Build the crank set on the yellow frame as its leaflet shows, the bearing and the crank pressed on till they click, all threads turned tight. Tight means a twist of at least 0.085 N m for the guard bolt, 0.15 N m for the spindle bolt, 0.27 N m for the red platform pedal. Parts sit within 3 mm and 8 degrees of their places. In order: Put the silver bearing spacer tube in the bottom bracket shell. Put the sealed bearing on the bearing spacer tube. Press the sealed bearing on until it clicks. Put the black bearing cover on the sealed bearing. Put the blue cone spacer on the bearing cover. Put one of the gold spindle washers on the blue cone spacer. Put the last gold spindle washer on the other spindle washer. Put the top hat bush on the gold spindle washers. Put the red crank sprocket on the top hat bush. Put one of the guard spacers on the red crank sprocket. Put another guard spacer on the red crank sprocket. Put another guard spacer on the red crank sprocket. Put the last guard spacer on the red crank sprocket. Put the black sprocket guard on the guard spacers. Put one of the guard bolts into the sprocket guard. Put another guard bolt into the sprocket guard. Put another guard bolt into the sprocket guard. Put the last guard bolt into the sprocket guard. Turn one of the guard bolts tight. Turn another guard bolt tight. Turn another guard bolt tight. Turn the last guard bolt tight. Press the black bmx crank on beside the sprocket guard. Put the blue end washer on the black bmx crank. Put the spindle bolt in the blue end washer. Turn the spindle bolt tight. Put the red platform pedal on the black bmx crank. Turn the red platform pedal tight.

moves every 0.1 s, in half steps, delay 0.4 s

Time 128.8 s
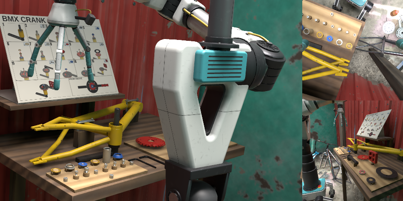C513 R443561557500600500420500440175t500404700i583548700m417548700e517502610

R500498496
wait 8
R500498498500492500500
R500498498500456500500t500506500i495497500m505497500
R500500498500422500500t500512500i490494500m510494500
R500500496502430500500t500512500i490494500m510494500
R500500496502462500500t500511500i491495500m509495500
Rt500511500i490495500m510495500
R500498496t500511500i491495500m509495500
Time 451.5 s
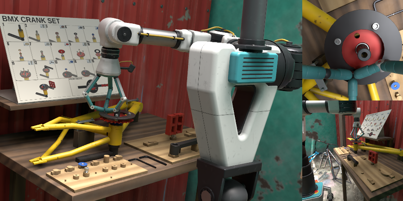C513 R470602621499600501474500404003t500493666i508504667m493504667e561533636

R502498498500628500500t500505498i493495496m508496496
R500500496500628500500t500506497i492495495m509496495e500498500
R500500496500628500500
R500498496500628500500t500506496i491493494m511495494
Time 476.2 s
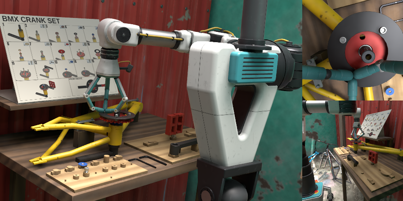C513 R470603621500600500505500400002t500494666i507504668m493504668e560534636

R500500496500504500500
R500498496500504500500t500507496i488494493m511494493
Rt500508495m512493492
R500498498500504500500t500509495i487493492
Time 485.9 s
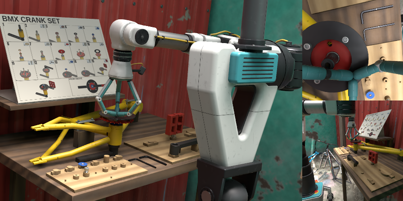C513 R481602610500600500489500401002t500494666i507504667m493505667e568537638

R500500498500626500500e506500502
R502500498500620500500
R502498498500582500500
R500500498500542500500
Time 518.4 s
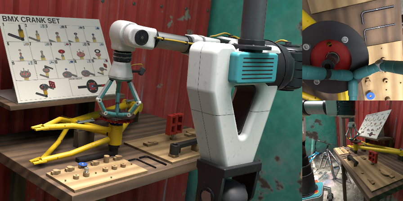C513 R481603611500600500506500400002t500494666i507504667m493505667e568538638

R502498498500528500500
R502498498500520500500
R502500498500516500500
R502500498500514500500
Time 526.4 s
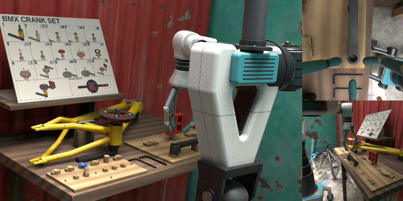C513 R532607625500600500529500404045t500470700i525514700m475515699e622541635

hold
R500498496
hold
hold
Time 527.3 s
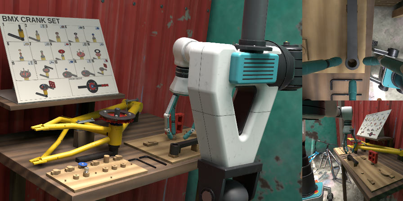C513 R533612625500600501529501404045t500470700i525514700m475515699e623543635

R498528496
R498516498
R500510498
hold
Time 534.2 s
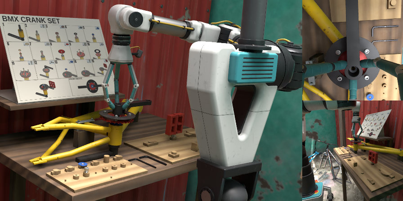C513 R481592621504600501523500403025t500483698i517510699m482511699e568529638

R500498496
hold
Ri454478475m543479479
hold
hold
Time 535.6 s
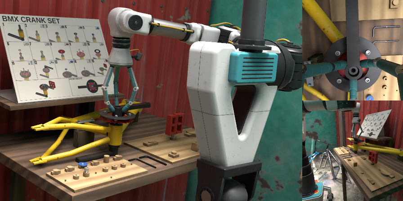C513 R481593622504600501525500403025t500483698i517511699m482511699e568530638

R500496496502508500500
hold
hold
hold
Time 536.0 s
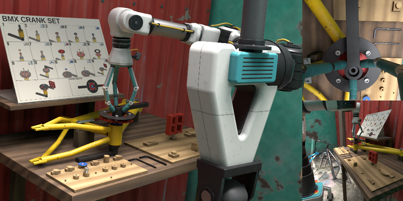C513 R481593621504600501531499405025t500483698i517510699m482511699e568530638

hold
R500498498
R500500498500502500500
R500502498
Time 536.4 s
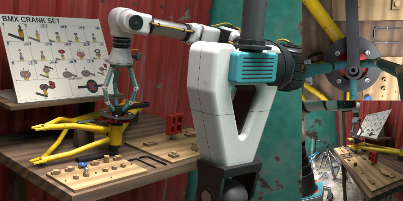C513 R481593621504600501528500404025t500483698i517511699m482511699e568530638

R500504496
R500506496t501526490i453479474
R500508496
R500512496
R500514498
R500518498502500498500
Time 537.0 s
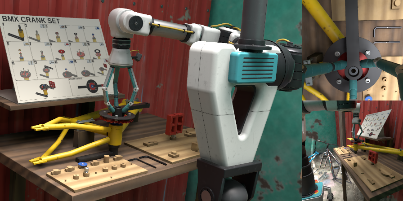C513 R481594621503600501527500404025t500483698i517510699m482511699e568530638

R500520498
R500524496
R500526498t500530487i458475478m540476479
R500528498
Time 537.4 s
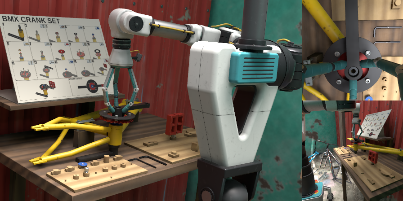C513 R481594621503600501527500404025t500483698i516510699m482511698e568530638

hold
R502524498
R502518498
R502510498
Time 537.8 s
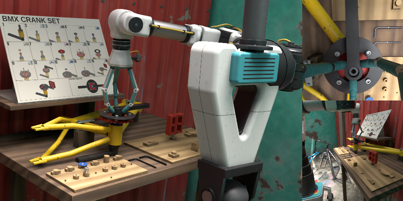C513 R481594621503600502527501404025t500483697i517510699m483511698e567531638

R502502498
R502496498
R502494496
R502490496
Re504488500
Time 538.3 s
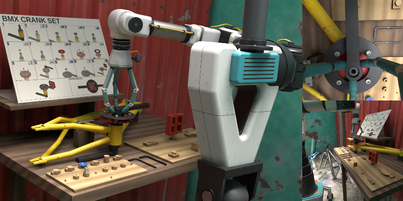C513 R481594621504600501527500404025t500483697i517510699m482511698e567531638

hold
hold
hold
R502496496
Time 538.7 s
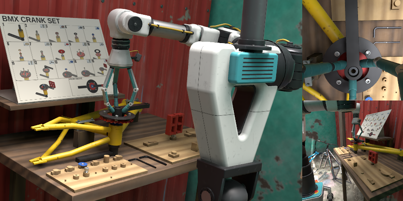C513 R481594621504600501527500404025t500483697i517510699m482510698e567531638

hold
hold
hold
hold
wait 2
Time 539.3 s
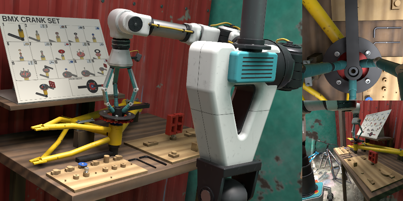C513 R481594621504600501527500404025t500483697i517510699m482510698e568529638

hold
Rt500529489i460477480m539478481
R500498496t500514495i480488492m520489493
Rt500500499i500500501m500500501
Rt500499500i501501500m499500500
R500498498t500499500i501501500m499501500
Rt500499500i501501499m499501499
Rt500498500i502501500m498501500
Rt500493501i506503500m495503500
Ri506503500
Rt500495502m498502501
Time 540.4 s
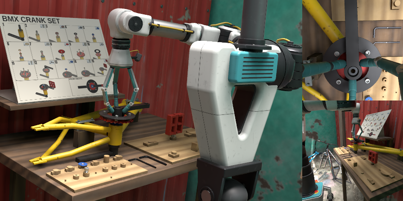C513 R481594621504600501527500404031t500480697i519511699m479512699e568529638

Rm500500501
Rt500498500
Rt500499500
hold
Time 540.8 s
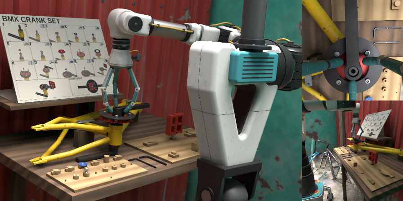C513 R481594621504600501527500404045t500472699i525514699m475515699e567529638

hold
R500482498t500503500i497499500m503498500
R500466496t500504499i495498499m505497499
R493450484t500514496i482490495m518489494
R486446467500502500500t500501500i499500500m501499500
R471464440500508502500t500510498i489493497m511494497
R461492414500518502500t500495502i508504503m491505503
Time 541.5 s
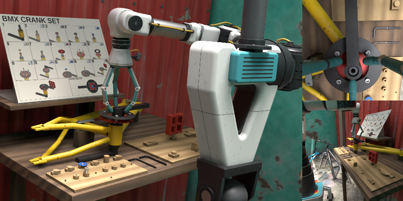C513 R481591622504600502527500404040t500473699i523513699m478513699e567528638

R457522400500528502500e441506481
R454538398500534502500t500493502e441508479
R457550402498536502500
R459556406498538504500
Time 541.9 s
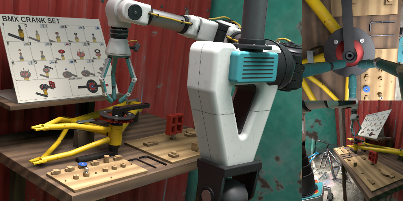C513 R477585613503600501522501403019t500482697i513507697m487507697e561525636

R461564410498538504500
R463570414500538504500
R468580422500534504500
R472584433500528504500
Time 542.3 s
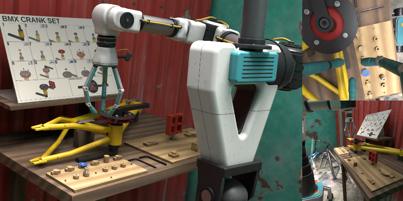C513 R468594595502600500500500400036t500475699i521512700m478512699e550527632

R482572455498518502500
R491554476
R497536490
R500524496
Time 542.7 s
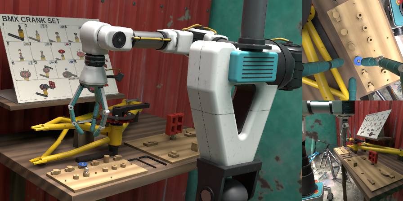C513 R462608581501600500479500402036t500475699i522512700m478512699e541535627

hold
hold
hold
hold
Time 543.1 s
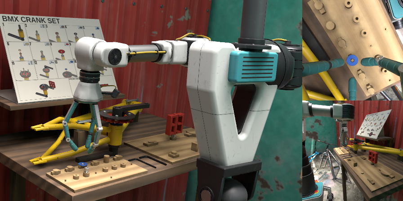C513 R461616578500600499475500403036t500475699i522512700m478512699e539541626

hold
R500500498
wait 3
R500510498
R500522498e500508500
R500538498e498516498
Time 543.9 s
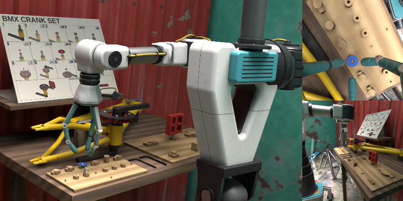C513 R461617578500600499475499403036t500475699i522512700m478512699e539541626

R500542498
R500538498
R500528498
R500518498
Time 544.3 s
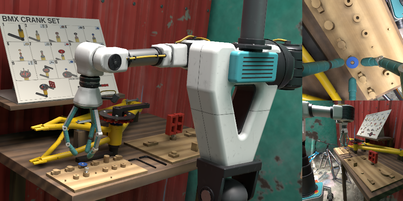C513 R461621578500600499475500403036t500475699i522512700m478512699e539542626

R500510498502500500500
R500504498
hold
hold
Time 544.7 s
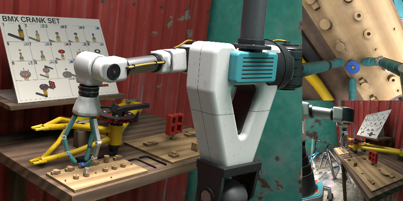C513 R461627578500600499475499403036t500475699i522512700m478512699e539546626

hold
Rt500505500i495498500m504498500
hold
Rt500505500i495498500m504498500
Ri497498499m503499499
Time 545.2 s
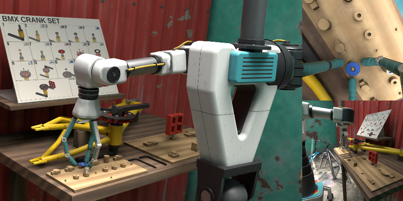C513 R461628578500600500475500403036t500475699i522512700m478512699e539546625

Rt500502499i497498499m504498499
Rt500503499i496498499
hold
hold
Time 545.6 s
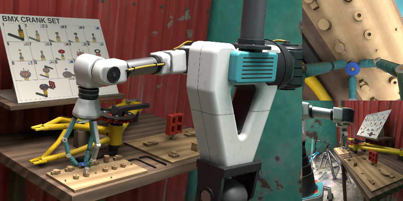C513 R461628578500600500475500403026t500481699i517510700m482510699e539546626

R500494498t500504499i494496498m506497498
R500490498i493496498m507496498
R500482498t500504499
R500474498
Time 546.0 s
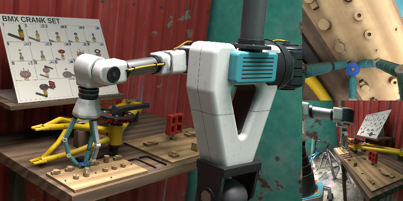C513 R461628578500600500475500403025t500482699i516510699m483510699e539546626

R500458500
R502440502500498500500
R507412510500490500500
R511394519500480500500
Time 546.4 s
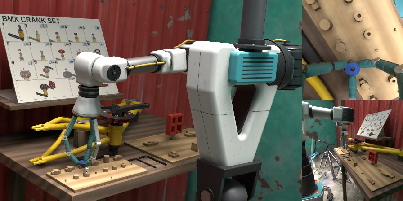C513 R461626579500600500475500403024t500482699i516509699m483509699e539545626

R518386535500470500500e533436520
R525392551500464500500e541438522
R534404568500460498500
R541420582500460498500
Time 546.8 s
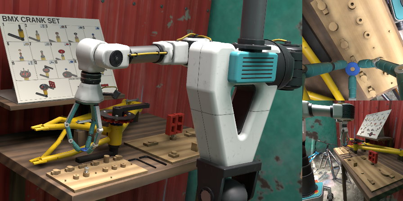C513 R462611581500600500480500402024t500482699i516509699m483509699e541537627

R545438594500460498500
R548452602500460500500
R550468605500464500500
R548480604500470500500
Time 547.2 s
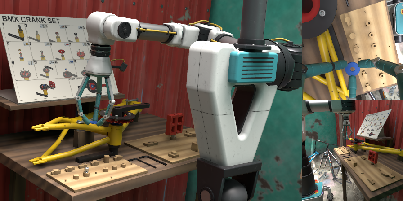C513 R467593592500600500504500400024t500482699i516509699m483509699e550528632

R541492584502482498500e559502517
R527496559e541498510
R516498533
R509498520
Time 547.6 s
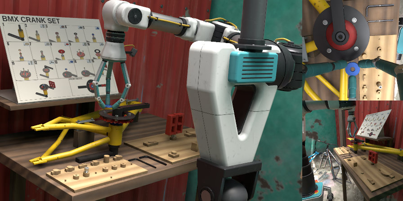C513 R475587609499600499525499403024t500482699i516509699m483509699e561526636

hold
R502500504
hold
hold
